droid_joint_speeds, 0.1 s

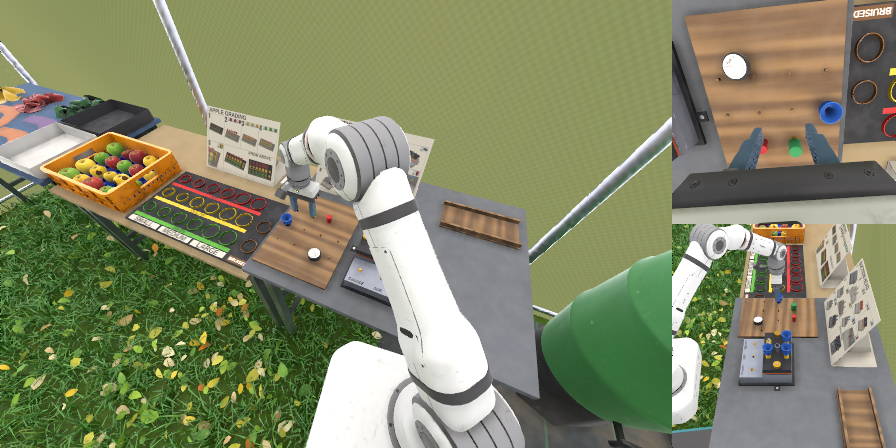R joints -44 45 80 0 55 51, 513 443 130, 0 -1 -100, 12 99 -1, 55. Torso joints 530. Base. Camera -2 172 737, 62 19 -76, 29 -96 0

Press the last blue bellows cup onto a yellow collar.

[-0.14, 0.47, -0.70, 0.00, 0.23, 0.14, 0.50, 0.000, 0.000, 0.000, 0.00]
